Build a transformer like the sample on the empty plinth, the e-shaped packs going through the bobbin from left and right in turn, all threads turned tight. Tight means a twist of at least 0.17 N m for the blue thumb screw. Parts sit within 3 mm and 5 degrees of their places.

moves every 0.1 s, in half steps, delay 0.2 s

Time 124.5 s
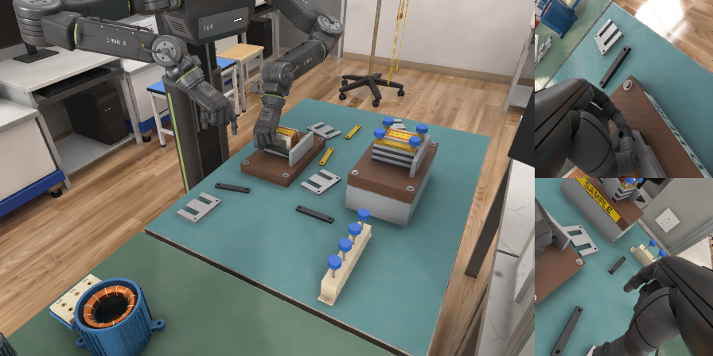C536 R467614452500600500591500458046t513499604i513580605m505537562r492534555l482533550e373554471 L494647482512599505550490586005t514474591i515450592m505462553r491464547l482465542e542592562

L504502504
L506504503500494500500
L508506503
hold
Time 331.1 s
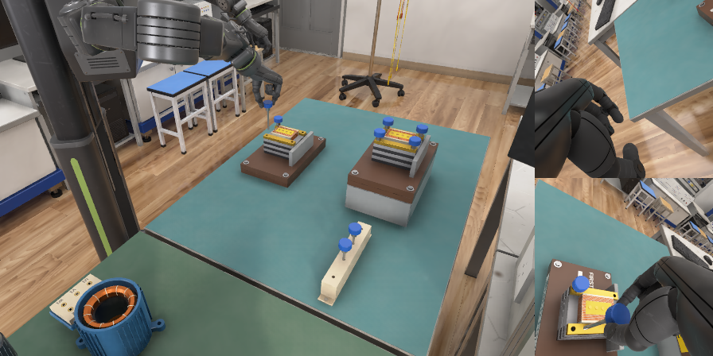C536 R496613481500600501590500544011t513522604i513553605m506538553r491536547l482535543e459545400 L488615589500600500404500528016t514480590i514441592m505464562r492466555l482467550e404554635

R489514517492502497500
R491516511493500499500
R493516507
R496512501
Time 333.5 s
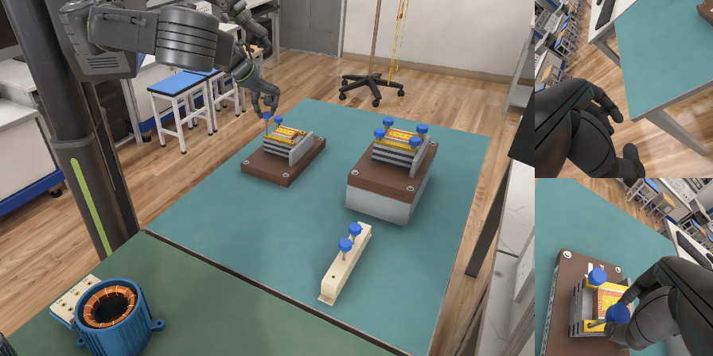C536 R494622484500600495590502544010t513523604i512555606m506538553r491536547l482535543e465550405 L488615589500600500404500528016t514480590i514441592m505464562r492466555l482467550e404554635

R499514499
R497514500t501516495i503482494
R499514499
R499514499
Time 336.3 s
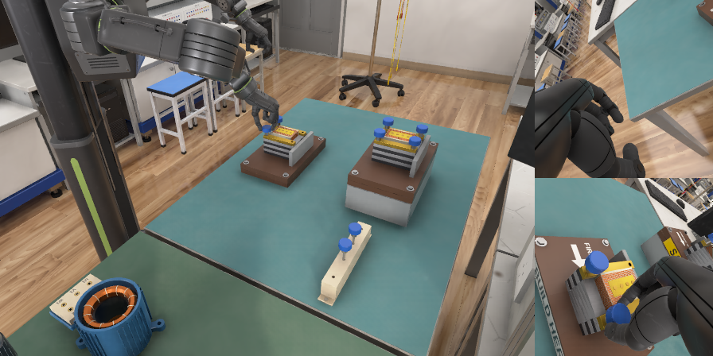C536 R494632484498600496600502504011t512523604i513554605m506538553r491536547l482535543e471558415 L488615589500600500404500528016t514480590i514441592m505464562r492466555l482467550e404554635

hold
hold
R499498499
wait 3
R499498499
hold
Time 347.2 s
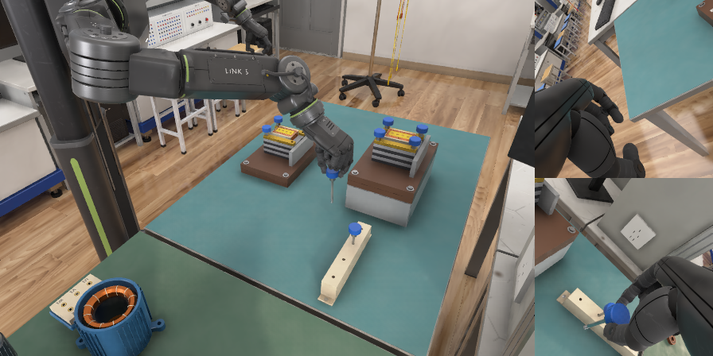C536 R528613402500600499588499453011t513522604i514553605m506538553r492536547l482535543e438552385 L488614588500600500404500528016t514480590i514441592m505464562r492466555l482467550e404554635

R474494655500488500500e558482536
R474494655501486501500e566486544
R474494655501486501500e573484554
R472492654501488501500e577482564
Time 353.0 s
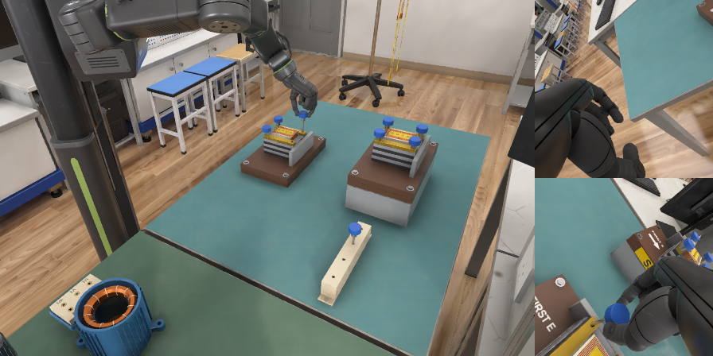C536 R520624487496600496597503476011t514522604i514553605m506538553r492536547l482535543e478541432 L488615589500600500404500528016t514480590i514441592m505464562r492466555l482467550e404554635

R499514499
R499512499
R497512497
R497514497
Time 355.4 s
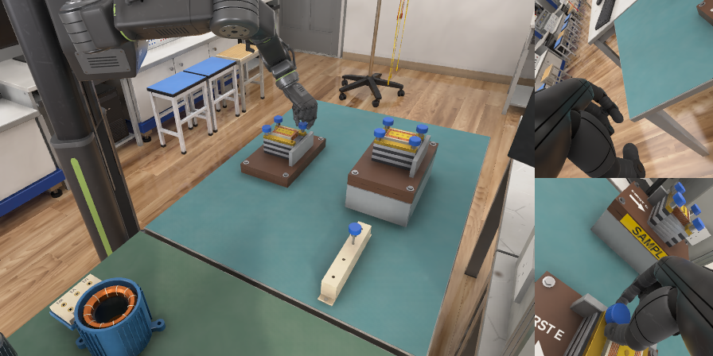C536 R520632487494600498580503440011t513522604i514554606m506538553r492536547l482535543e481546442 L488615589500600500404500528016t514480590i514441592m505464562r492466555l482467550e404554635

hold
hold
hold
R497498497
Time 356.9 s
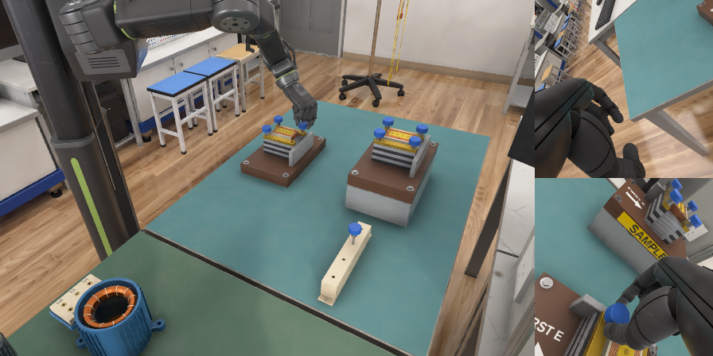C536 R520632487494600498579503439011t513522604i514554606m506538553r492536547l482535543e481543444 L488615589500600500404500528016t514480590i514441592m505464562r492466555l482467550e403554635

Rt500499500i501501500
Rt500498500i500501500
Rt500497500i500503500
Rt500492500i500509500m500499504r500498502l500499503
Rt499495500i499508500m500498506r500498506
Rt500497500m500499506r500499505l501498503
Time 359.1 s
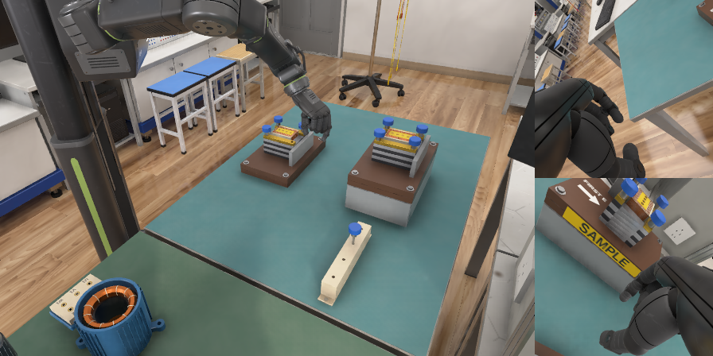C536 R526626458496600499581503441024t513514605i513565606m505537562r492534555l482533550e474539422 L488615589500600500404500528016t514480590i514441592m505464562r492466555l482467550e404554635

R528504321500496497500e414558396 Le506500500
R528504321499494496500e424540420
R528504321499494496500e434528439
R529502325500494494500e448516456
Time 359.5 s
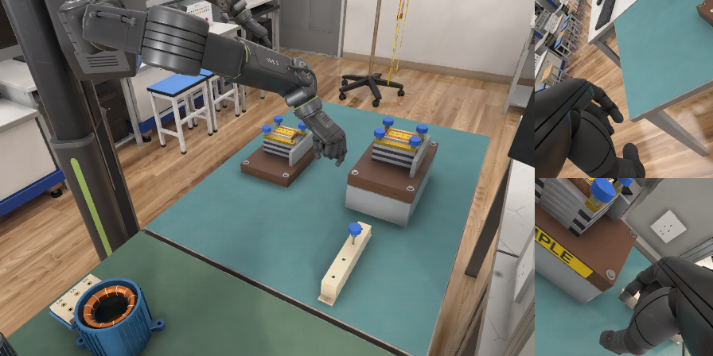C536 R530627434497600500582503443024t513514605i513565606m505537562r492534555l482533550e461549401 L488614588500600500404500528016t514480590i514441592m505464562r492466555l482467550e404553635

R528502329
R525504349501496496500
R521508376
R513514411e493522496 Le504500501
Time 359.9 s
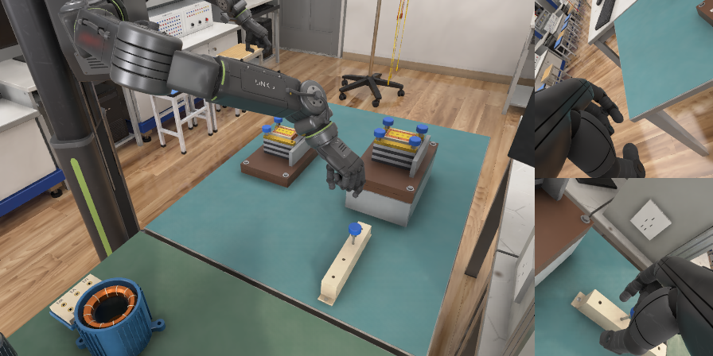C536 R535628402498600500584501446024t513514605i513565606m505537562r492534555l482533550e451553392 L488614588500600500404500528016t514480590i514441592m505464562r492466555l482467550e404554635

R509520446500498497500
R504518473
hold
R500504497
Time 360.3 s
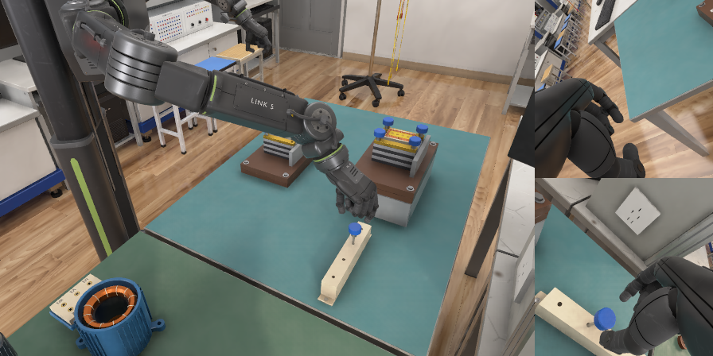C536 R537630388499600500585501447024t513514605i513565606m505537562r492534555l482533550e449555391 L488614588500600500404500528016t514480590i514441592m505464562r492466555l482467550e404554635

hold
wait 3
R497498503
R499498504
hold
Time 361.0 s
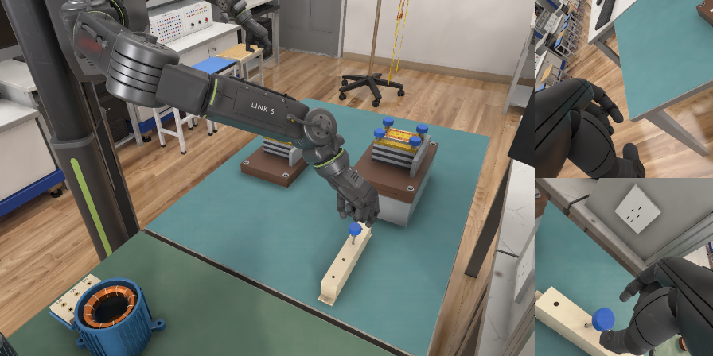C536 R538632387500600500585500448024t513514605i513565606m505537562r492534555l482533550e449556391 L488614588500600500404500528016t514480590i514441592m505464562r492466555l482467550e404554635

hold
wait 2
R497506500
R499514501
R499522501499502499500
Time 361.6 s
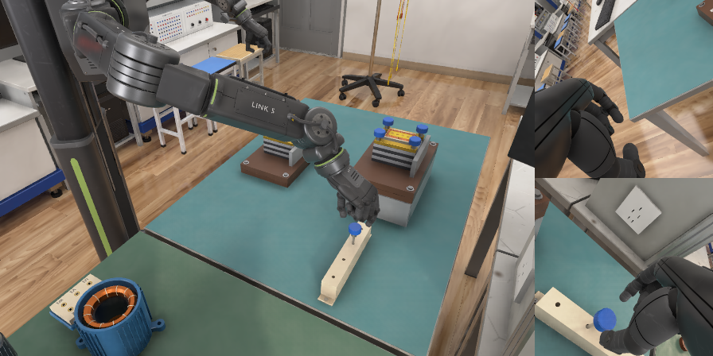C536 R538632388500600500585500448024t513514605i513565606m505537562r492534555l482533550e449556391 L488614588500600500404500528016t514480590i514441592m505464562r492466555l482467550e404554635

R499528501
R497528500
R497524500
R497516500
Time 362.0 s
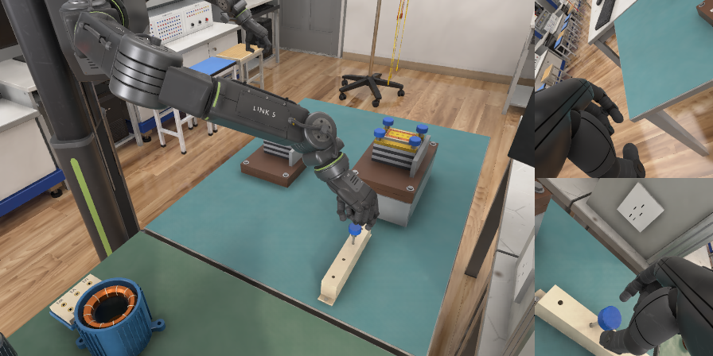C536 R538635388500600500585500447024t513514605i513565606m505537562r492534555l482533550e450558392 L488614588500600500404500528016t514480590i514441592m505464562r492466555l482467550e404554635

hold
hold
hold
hold
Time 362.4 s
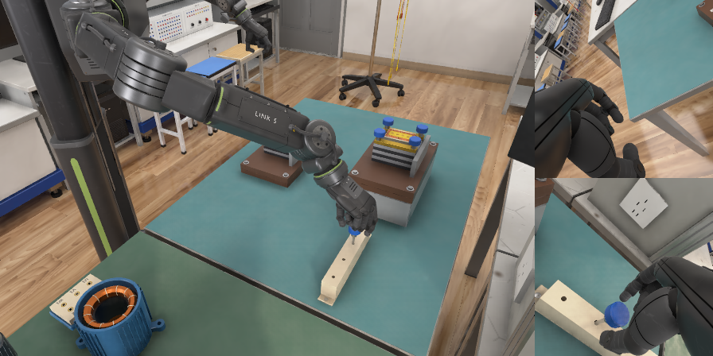C536 R538638388500600500585500447024t513514605i513565606m505537562r492534555l482533550e451559392 L488614588500600500404500528016t514480590i514441592m505464562r492466555l482467550e404554635

Rt500505500i500493500
hold
Rt500505500i500493500
Rt500505500i500493500
Rt499505500i500493500
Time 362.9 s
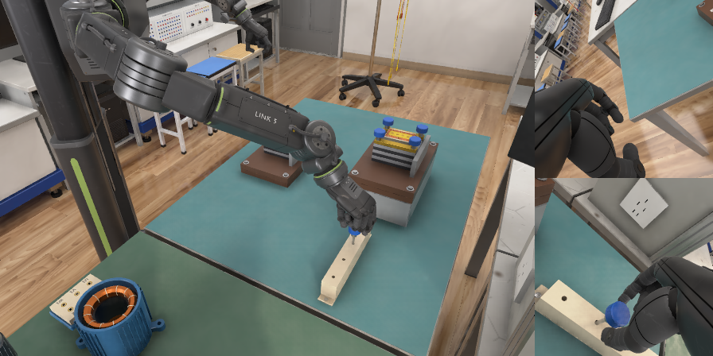C536 R538638388500600500585500447017t513518605i513559606m505537562r492534555l482533550e451559392 L488614588500600500404500528016t514480590i514441592m505464562r492466555l482467550e404554635

Rt499505500i500492500
Rt500504499i501493498
Rt501511497i502487496m500500498r500500498l501500499
Rt502518495i503482493m500500497l501500498
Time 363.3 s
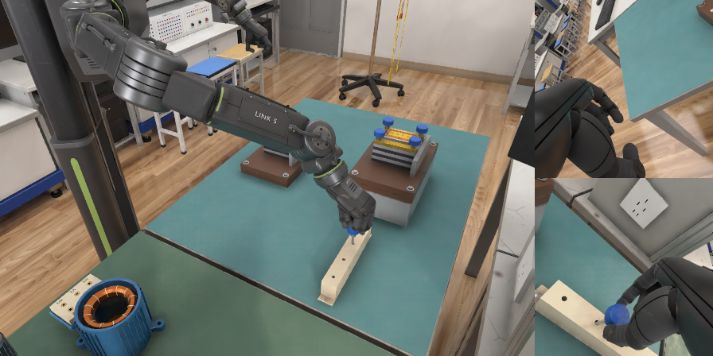C536 R538638388500600500585500447012t512520605i513555607m505537562r492534555l482533550e451559392 L488614588500600500404500528016t514480590i514441592m505464562r492466555l482467550e404554635

Rt502520494i503482493r500500497
Rt502521494i503480493m500500497l501500498
Ri503481493r500500498l500500498
R497494500m500500497r500500498l500500498
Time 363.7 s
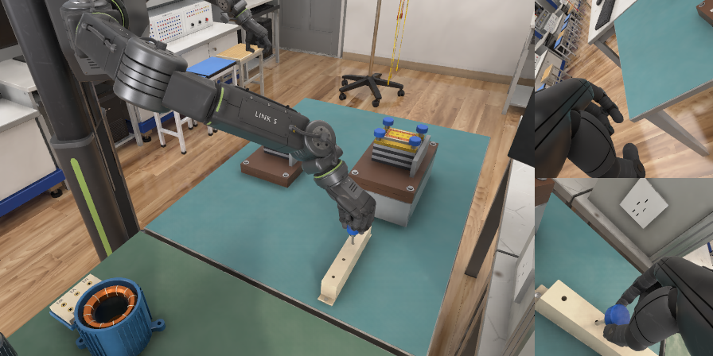C536 R538638388500600500585500447011t513521605i513553606m505537559r492534553l483533548e451559392 L488614588500600500404500528016t514480590i514441592m505464562r492466555l482467550e404554635

R497488500r500500498l500500498
R499476501
R499462501m500500498r500500498l500501498
R499446501
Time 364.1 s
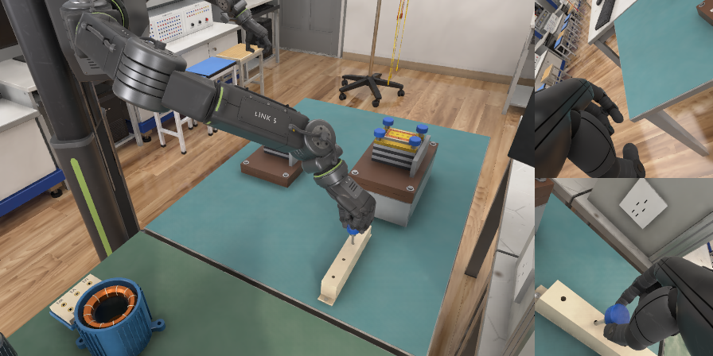C536 R538637388500600500585500447011t513522605i514553606m505537556r492534551l482533545e451559392 L488614588500600500404500528016t514480590i514441592m505464562r492466555l482467550e404554635

R497434500
R497430500t503520494m500501498r500501498l500501499
R497432503e489474491 Le503502500
R494444506500498500500
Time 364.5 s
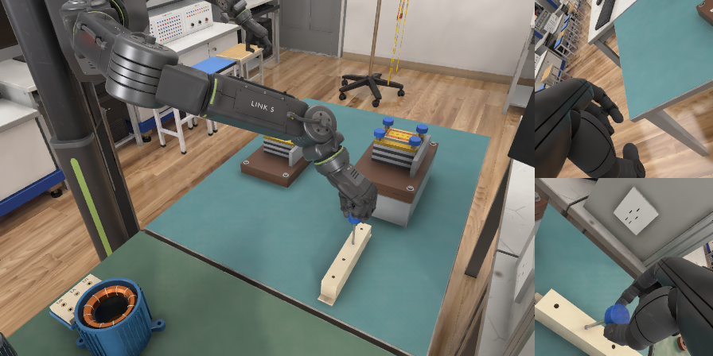C536 R538629388501600500585499447011t513522605i514553606m505537555r492534549l482534544e449557391 L488614588500600500404500528016t514480590i514441592m505464562r492466555l482467550e404554635

R493458513
R489472528500496500500r499501499l500501500
R481482547500496500500
R473486572500494500500
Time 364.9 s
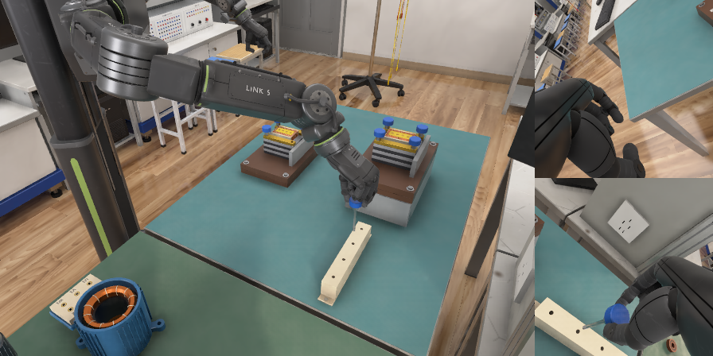C536 R538621389501600499585499448011t513522605i514553606m505538553r492535547l482535543e446553389 L488614588500600500404500528016t514480590i514441592m505464562r492466555l482467550e404554635

R463486599500490500500
R454484618500488500500
R450482631501486501500e503490503
R447482637501486501500
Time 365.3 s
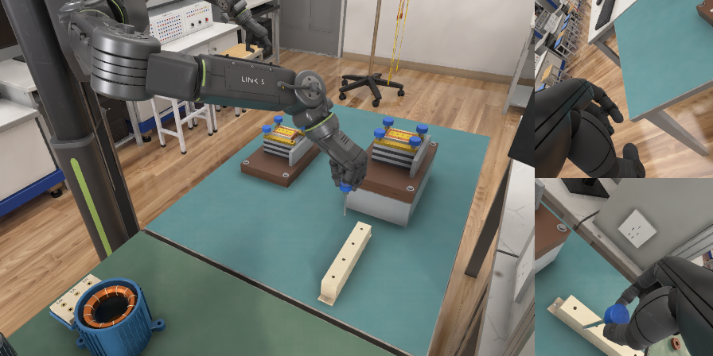C536 R534619400501600499587499451011t513522605i514553606m505538553r491535547l482535543e444552388 L488614588500600500404500528016t514480590i514441592m505464562r492466555l482467550e404554635

R447482640501486501500
R445484641501486501500
R447484642501486501500
R445484641501486501500e546486533
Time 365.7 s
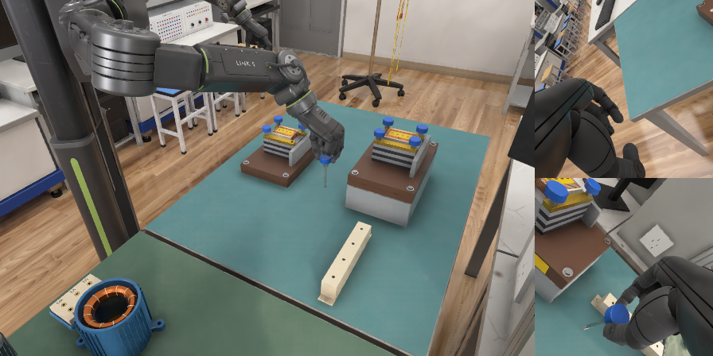C536 R526616422501600499590499457011t513522605i514553606m505538553r491535547l482535543e445551388 L488614588500600500404500528016t514480590i514441592m505464562r492466555l482467550e404554635

R445484641501486501500e553482540
R445484641501484501500e560480550
R447484642500484500500e567472560
R447484640500484500500e573454577
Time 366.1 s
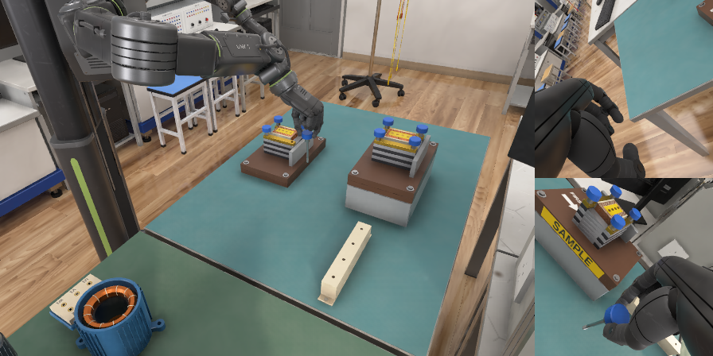C536 R518614444501600500593499464011t513522605i514553606m505538553r491535547l482535543e451550392 L488614588500600500404500528016t514480590i514441592m505464562r492466555l482467550e404554635

R448484633501486501500e572434590
R455488614501488501500t503520494r500501500e562432591
R463494593e550444582
R473502566500494500500e536462565
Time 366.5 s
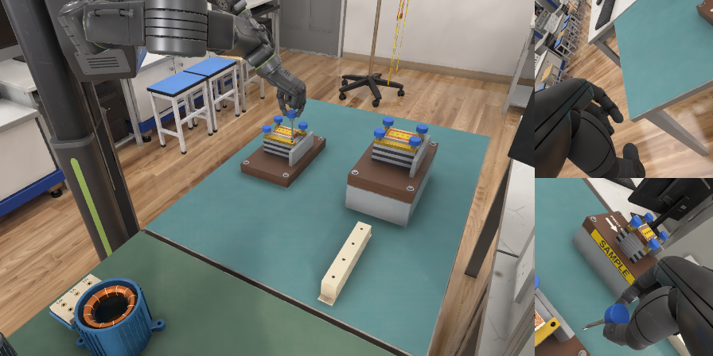C536 R510611466501600500596499472011t513522605i514553606m505538553r491536547l482535543e462543403 L488615588500600500404500528016t514480590i514441592m505464562r492466555l482467550e404554635

R481508541e525476548
R489510520e514484528
hold
hold
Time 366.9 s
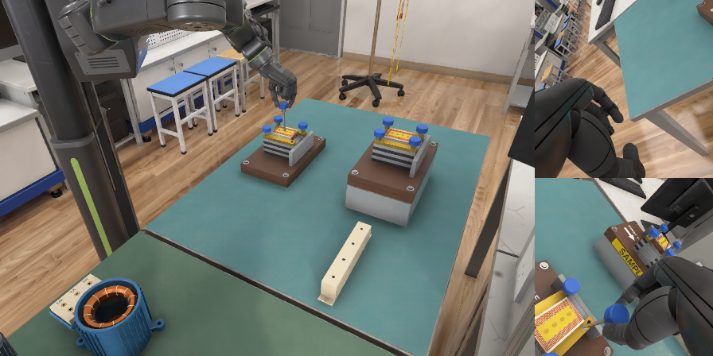C536 R506612477501600499597499475011t514521605i514553606m505538553r491536547l482535543e469536414 L488615589500600500404500528016t514480590i514441592m505464562r492466555l482467550e404554635

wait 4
R499498496
hold
hold
hold
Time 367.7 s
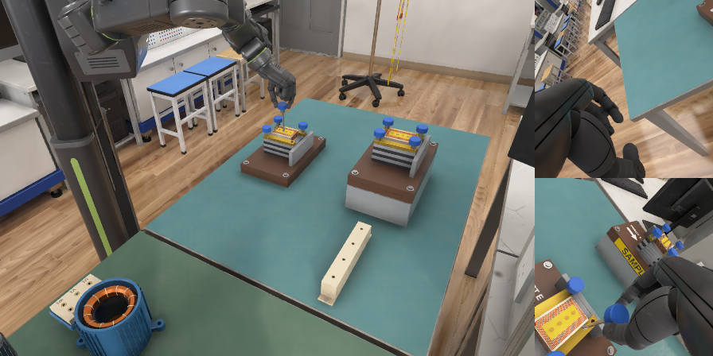C536 R506612477501600500597499475011t514521605i514553606m505538553r491536547l482535543e469535416 L488615589500600500404500528016t514480590i514441592m505464562r492466555l482467550e404554635

R499500499
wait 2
R499498499500496500500
R499498499499492501500
R499498499499486501500
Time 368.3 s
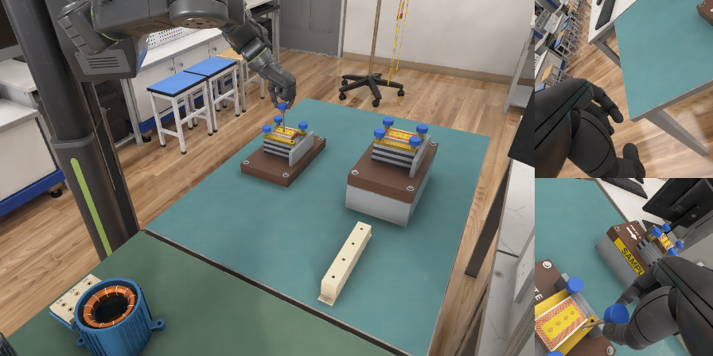C536 R506612477501600500597499475011t514521605i514553606m505538553r491536547l482535543e469535416 L488615589500600500404500528016t514480590i514441592m505464562r492466555l482467550e404554635

R499500499499480501500
R499500499497476503500
R497500497496474501500
R497498497496472501500
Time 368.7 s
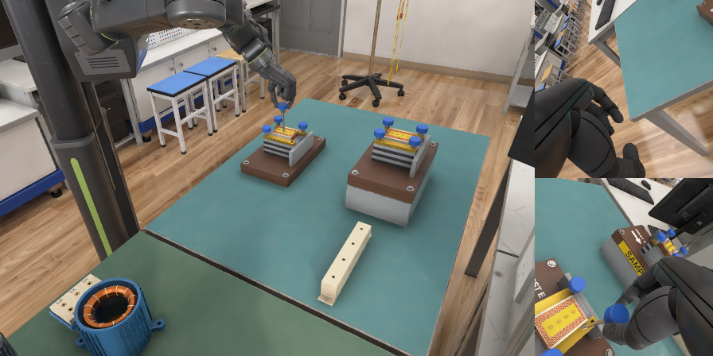C536 R506612477500600499599500483011t514521605i514553606m505538553r491536547l482535543e469535415 L488615589500600500404500528016t514480590i514441592m505464562r492466555l482467550e404554635

R499498499496472501500
R499498499496472501500
R499500499496474501500e492514483
R499500499496478501500
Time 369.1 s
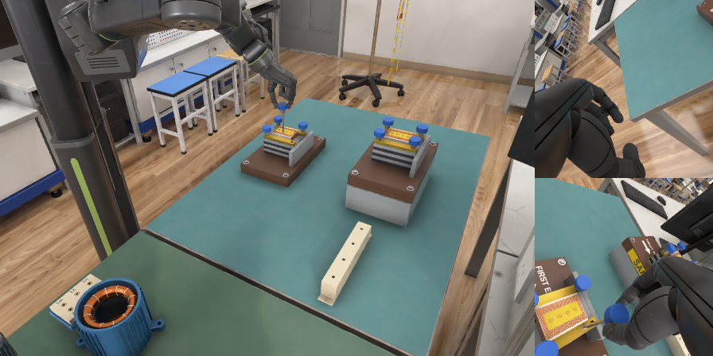C536 R506612477499600496600501498011t514521605i514553606m505538553r491536547l482535543e467535413 L488615589500600500404500528016t514480590i514441592m505464562r492466555l482467550e404554635

R499500499499484501500
hold
hold
R497498500500498500500
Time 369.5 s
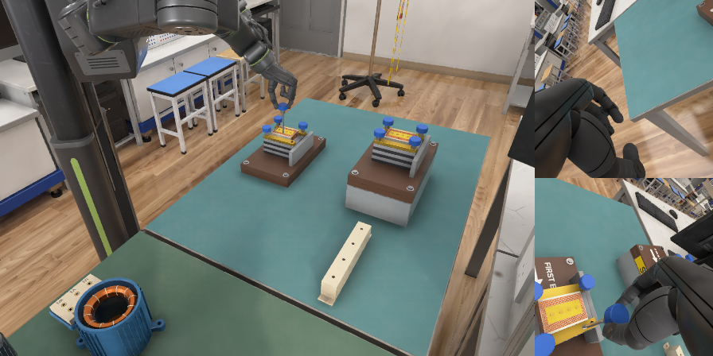C536 R506613477499600494600502510011t514522605i514553606m505538553r491536547l482535543e466536410 L488615589500600500404500528016t514480590i514441592m505464562r492466555l482467550e403554635

hold
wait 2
R504502493
R511504489
R520506483e497520489
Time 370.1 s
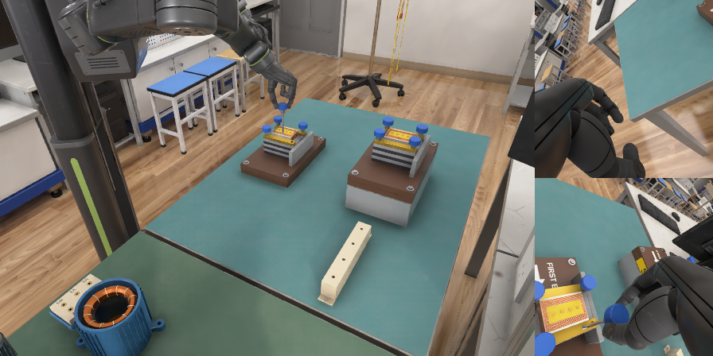C536 R506613477499600494599502511011t514522605i514553606m505538553r491536547l482535543e466536410 L488615589500600500404500528016t514480590i514441592m505464562r492466555l482467550e403554635

R526508480e496530484
R526510480e497530486
R521514482500500500500
R513514487
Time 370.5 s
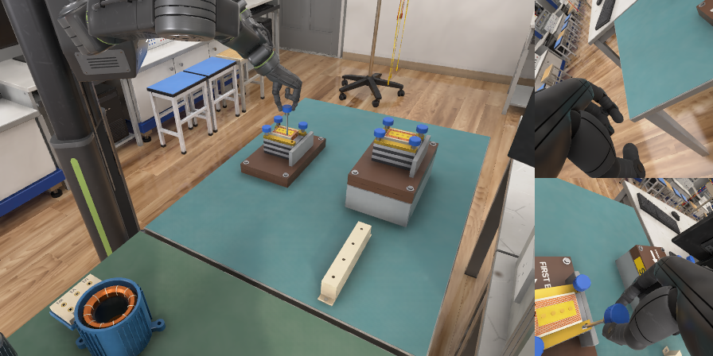C536 R509614475499600494599502511011t514522605i514553606m505538553r491536547l482535543e465538408 L488615589500600500404500528016t514480590i514441592m505464562r492466555l482467550e404554635

R507516493
hold
hold
hold
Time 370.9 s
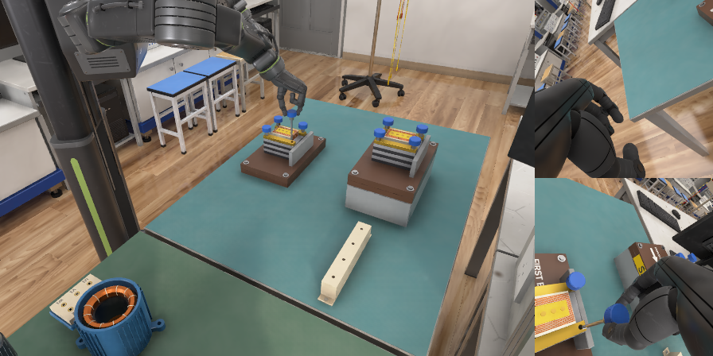C536 R512616473498600494599502511011t514522605i514553606m505538553r491536547l482535543e465541407 L488615589500600500404500528016t514480590i514441592m505464562r492466555l482467550e404554635

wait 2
R496502499
R496506499
R496510499
R497512500499502501500
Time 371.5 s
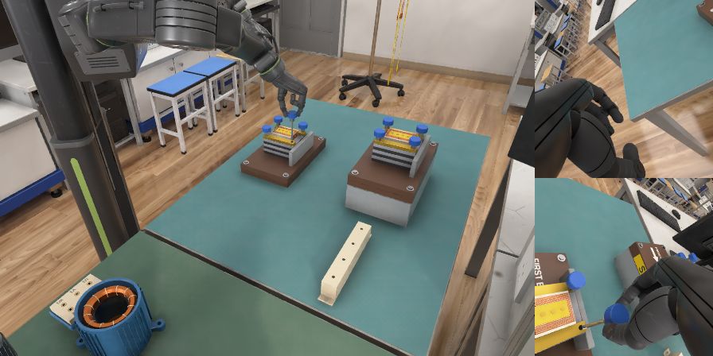C536 R512617473499600494599502511011t514522605i514553606m505538553r491536547l482535543e465542407 L488615589500600500404500528016t514480590i514441592m505464562r492466555l482467550e404554635

R499514499
R499514499
R499514499
R499512499
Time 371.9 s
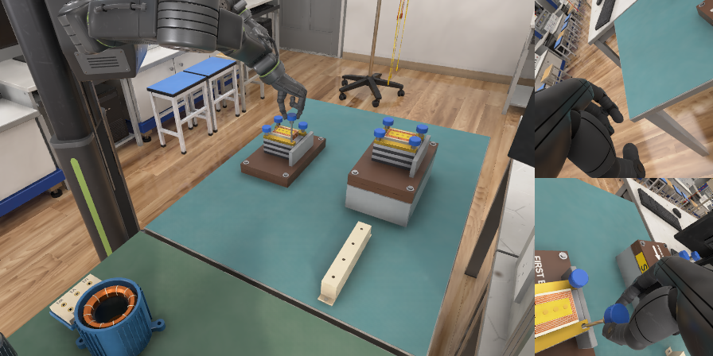C536 R512619473498600493599503510011t514522605i514553606m505538553r491536547l482535543e466543408 L488615589500600500404500528016t514480590i514441592m505464562r492466555l482467550e404554635

R499514499
R497514497
R496514499
R499514499
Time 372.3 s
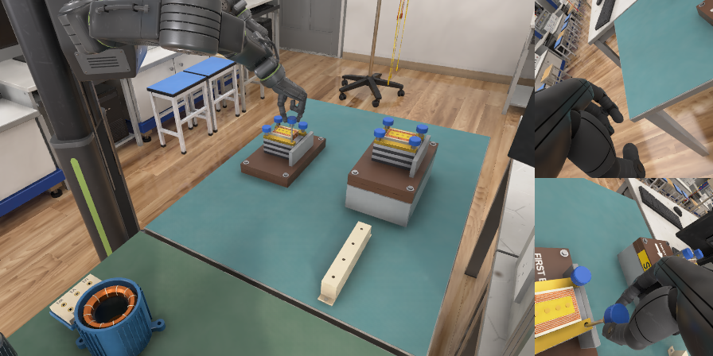C536 R512621473498600493599503510011t514522605i514553606m505538553r491536547l482535543e466544408 L488615589500600500404500528016t514480590i514441592m505464562r492466555l482467550e404554635

R499514499
R499514499
R497514500
R497514500
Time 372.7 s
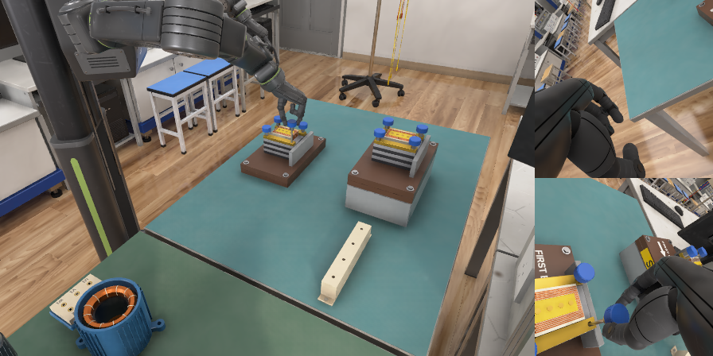C536 R512623473498600493599503510011t514522605i514553606m505538553r491536547l482535543e467546408 L488615589500600500404500528016t514480590i514441592m505464562r492466555l482467550e404554635

R497512500
R499512499
R499514499
R499514499
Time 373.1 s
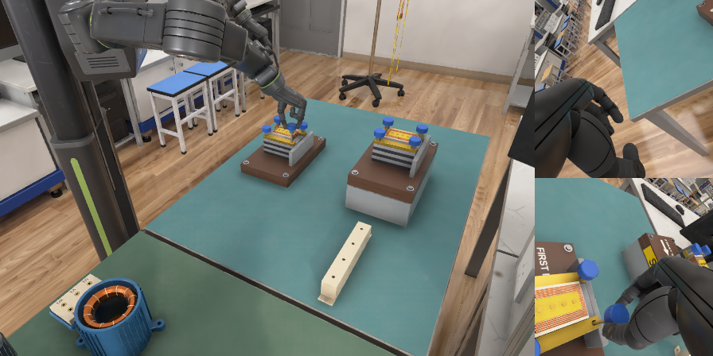C536 R512626473498600493599503510011t514522605i514553606m505538553r491536547l482535543e467547409 L488615589500600500404500528016t514480590i514441592m505464562r492466555l482467550e404554635

R499514499
R499514499
R499514499
R497514497
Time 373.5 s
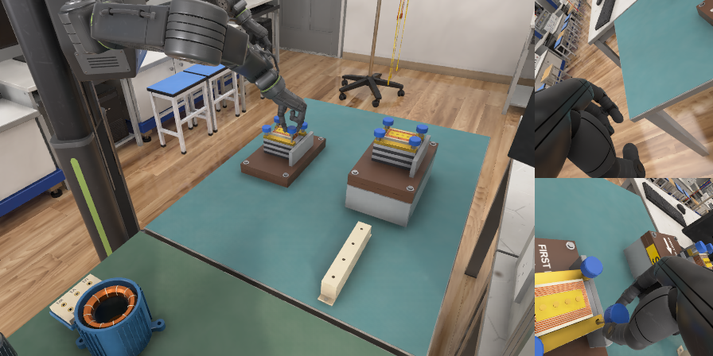C536 R512628473498600493599503510011t514522605i514553606m505538553r491536547l482535543e468549409 L488615589500600500404500528016t514480590i514441592m505464562r492466555l482467550e404554635

R496514499e500516497
R497514500e499524496
R499512499e499520496
R499510499
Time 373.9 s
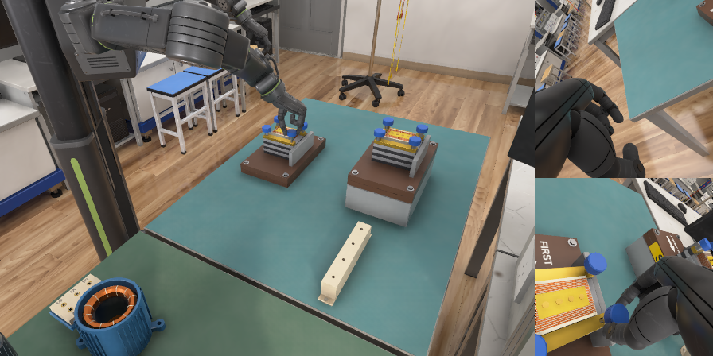C536 R512630473498600493599503510011t514522605i514553606m505538553r491536547l482535543e468550409 L488615589500600500404500528016t514480590i514441592m505464562r492466555l482467550e404554635

hold
R499498499
hold
hold
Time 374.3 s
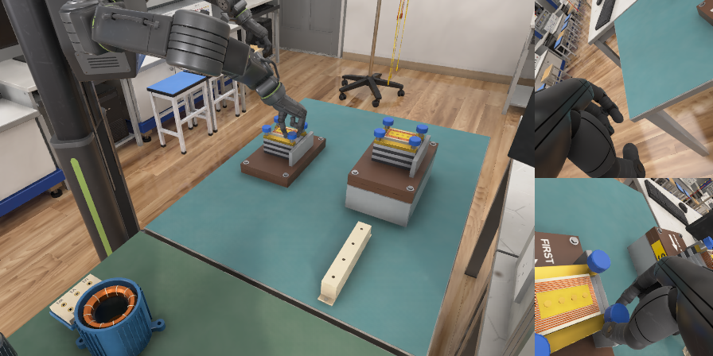C536 R512632473498600493599503510011t515522605i514553606m505538553r491536547l482535543e468553409 L488615589500600500404500528016t514480590i514441592m505464562r492466555l482467550e403554635

hold
R496498499
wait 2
R497498497501510499500
R497498497501526499500
R497498497500540500500
R497498497500548500500
R497498497500550500500
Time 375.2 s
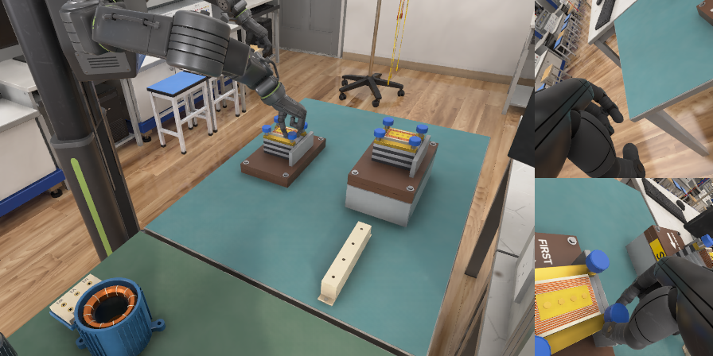C536 R512632473498600494600503506011t515522605i514553606m505538553r491536547l482535543e468553409 L488615589500600500404500528016t514480590i514441592m505464562r492466555l482467550e403554635

R497498497500550500500e524500538
R497496497500540500500e520488537
hold
R499492499e510480518
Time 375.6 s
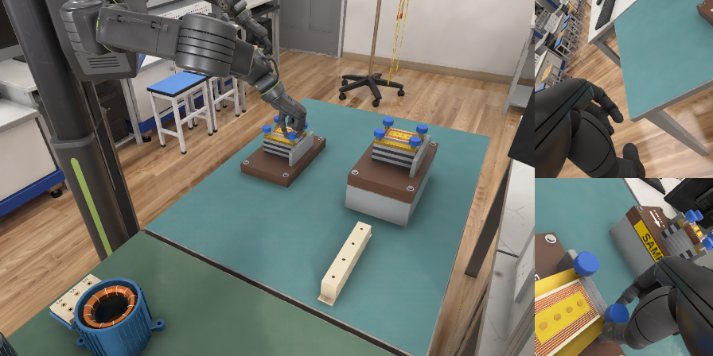C536 R512632473496600495598503480011t515522605i514553606m505538553r491536547l482535543e471555413 L488615589500600500404500528016t514480590i514441592m505464562r492466555l482467550e403554635

R497492497500504500500e504488510
R497492497
hold
hold
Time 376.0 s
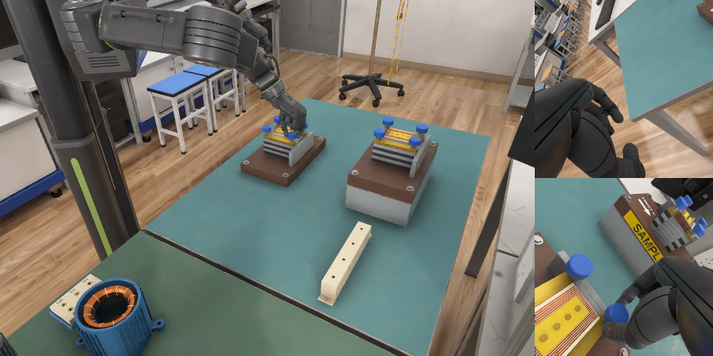C536 R512632473495600495595503469011t515522605i514553606m505538553r491536547l482535543e473552417 L488615589500600500404500528016t514480590i514441592m505464562r492466555l482467550e403554635

hold
R497498497
hold
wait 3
R499498499t500520493
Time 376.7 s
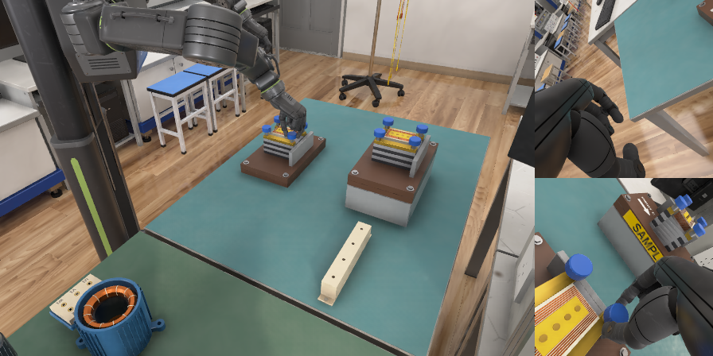C536 R512632473495600495595503469011t515522605i514553606m505538553r491536547l482535543e473552417 L488615589500600500404500528016t514480590i514441592m505464562r492466555l482467550e403555635

hold
hold
R497498497
R499498499
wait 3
Rt500514496i501485495
Rt500504499i500496499
R497498497t500499500i500501500
Rt500499500i501501500
Rt500499500i500502500
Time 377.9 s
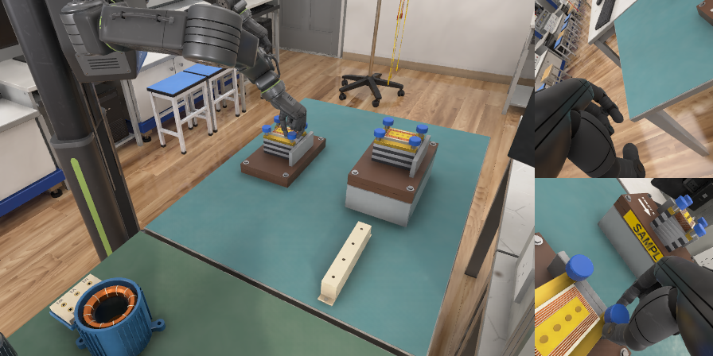C536 R512632473495600495595503469012t514521605i513554606m505538553r491536547l482535543e473552417 L488615589500600500404500528016t514480590i514441592m505464562r492466555l482467550e403555635

Rt500498500i500502500
Rt500494499i500508499m500499502r500500501l500500501
Rt499495500i500507499m500499505r500498503l500498502
Rt499498500i500504499m500499506r500497504l501498505
Rt498501500i499500500m500500505r500500504l500499503
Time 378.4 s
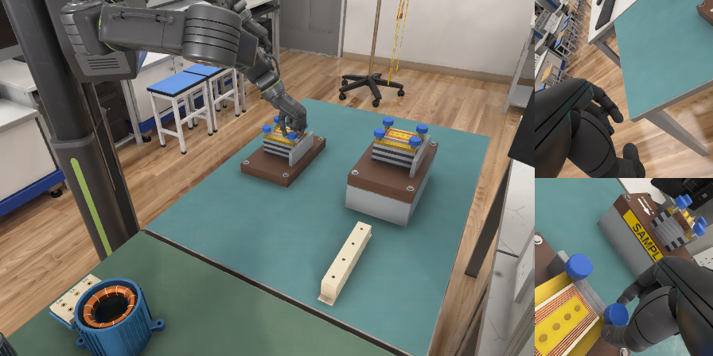C536 R512632473495600495595503469017t514518605i513558606m505538554r491536547l482535543e473552417 L488615589500600500404500528016t514480590i514441592m505464562r492466555l482467550e403555635

Rt499502500m500500504r500500503
R497496500500494500500m500500503l500500501
R497492500501486499500r500500502
R496492499501472499500l500500501
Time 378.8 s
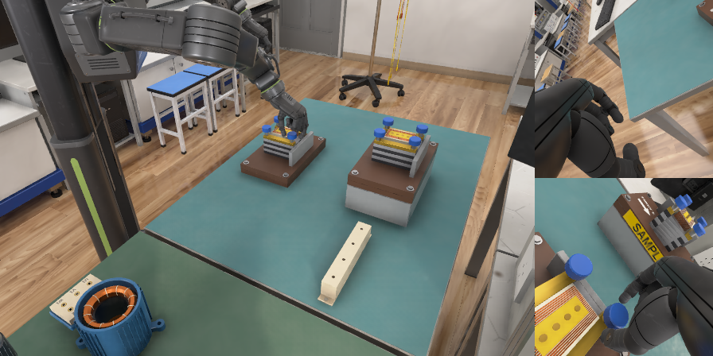C536 R512632473495600495595503469021t513516604i513562605m505537560r491535552l481534547e473552417 L488615589500600500404500528016t514480590i514441592m505464562r492466555l482467550e403555635

R497494497501458499500r500500502l500500501
R497498497503442497500l500500501
R497500497504430499500
R494502497504422499500l501500501e459506442
